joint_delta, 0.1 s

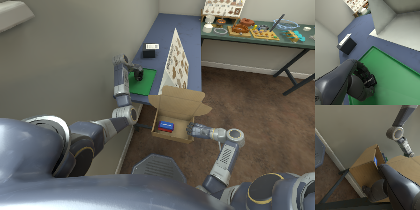R joints 41 -7 -15 100 54 -99 -124, 356 -147 704, 40 26 -88, -13 96 23, 3, tips 19 39 122, 24 57 126, 4 56 127, -13 56 122, -28 59 110. L joints 1 47 21 61 5 -74 -33, 663 269 800, 1 0 -100, -97 23 -1, 35, tips 15 -22 124, 21 -71 125, 4 -73 125, -12 -74 122, -27 -76 109. Torso joints 509. Base. Head 12 57. Camera 102 14 1356, 53 11 -84, 20 -98 0

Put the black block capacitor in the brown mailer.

R503501502496509496498497t503534481i497485494m500489494r501491496l499498500 L500499500499500502500502t500502500i500498500m500500500r500500500l500500500 E500500
